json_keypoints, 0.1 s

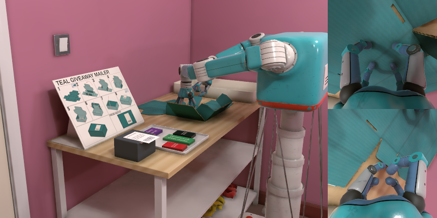R 562 -203 50, 11 53 -84, 99 -8 7, 4, tips 0 1 122, 19 0 91, 0 19 91, -20 0 91. L 538 19 16, 0 0 -100, 4 100 0, 58, tips 0 37 123, 39 0 124, 0 -35 123, -37 0 123. Base. Camera -304 1642 535, 50 -82 -27, -86 -52 0
{"right": {"points": [549.3, -266.8, 150.7, 550.2, -202.1, 49.0, 574.2, -204.1, 50.8], "thumb": [0.0, 1.4, 122.2], "index": [19.3, 0.0, 91.0], "middle": [0.0, 19.0, 91.4], "ring": [-19.6, 0.0, 91.0]}, "left": {"points": [538.5, 18.2, 135.5, 539.9, 57.5, 15.6, 536.6, -20.5, 15.4], "thumb": [0.0, 36.7, 122.9], "index": [38.9, 0.0, 123.6], "middle": [0.0, -34.8, 123.3], "ring": [-36.6, 0.0, 123.1]}, "base": [0.0, 0.0, 0.000]}

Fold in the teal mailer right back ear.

{"right": {"points": [551.3, -243.7, 159.1, 545.7, -177.8, 57.6, 578.6, -176.9, 61.8], "thumb": [0.0, -7.4, 126.8], "index": [18.8, 0.0, 91.6], "middle": [0.0, 18.9, 91.6], "ring": [-19.6, 0.0, 91.2]}, "left": {"points": [536.1, 17.6, 121.9, 538.0, 57.2, 2.3, 535.2, -19.5, 1.5], "thumb": [0.0, 36.9, 123.4], "index": [42.9, 0.0, 125.6], "middle": [0.0, -33.8, 123.3], "ring": [-36.9, 0.0, 122.9]}}
